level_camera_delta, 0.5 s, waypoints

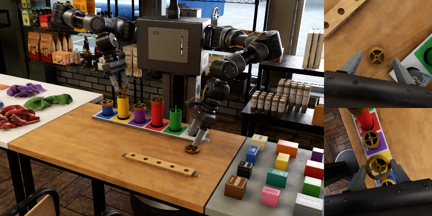R -179 499 1453, 32 93 -21, -56 1 -83, 58. L 126 610 1170, -37 93 -5, -14 0 99, 74. Base. Camera 669, 0 38 92, 100 -1 0

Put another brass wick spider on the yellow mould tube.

R501534501499503500493 L500539500500500500501 B500500500
